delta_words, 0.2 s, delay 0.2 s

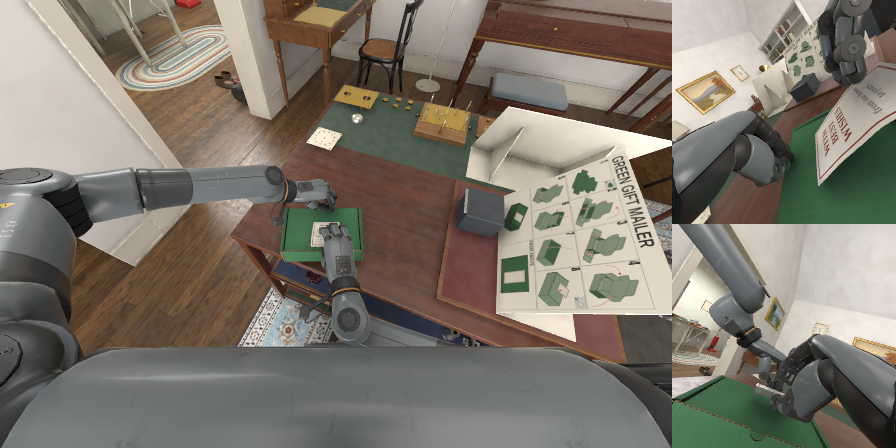R -29 538 288, -27 63 73, 9 -73 67, 23, tips 17 27 123, 25 66 125, 6 66 125, -14 67 121. L -23 590 427, 36 93 12, -88 38 -30, 0, tips 16 -48 120, 24 -53 125, 6 -52 125, -13 -51 121. Base. Head 0 58. Camera 1478, 0 85 53, 100 0 0

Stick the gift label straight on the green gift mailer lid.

R down 1 away 7 tipaway 0 open 1t500500500i500500500m500500500r500500500 L left 2 up 29 near 3 tipaway 0t504482491i499518492m500508496r500500500 B500500500 E500500
